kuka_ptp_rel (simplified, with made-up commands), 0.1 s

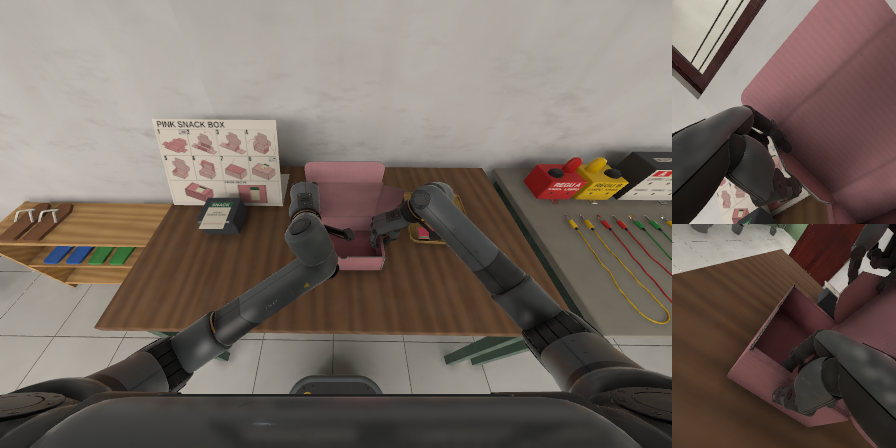R joints 21 37 -26 101 73 -78 -54, 518 -138 834, 2 1 -100, 4 100 1, 0, tips 16 39 124, 25 59 123, 6 45 60, -14 43 56. L joints 15 22 -49 114 -39 -77 63, 559 77 972, 54 17 -82, -83 -8 -56, 20, tips 17 -21 124, 26 -71 125, 6 -44 75, -13 -40 67. Torso joints 678. Base. Head 0 52. Camera 120 1 1427, 63 0 -78, 0 -100 0

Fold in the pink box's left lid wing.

L: PTP_REL {A1 0.05, A2 -0.05, A3 -0.01, A4 -0.21, A5 -0.01, A6 0.11, A7 0.09}
L: GRIP(20.2)
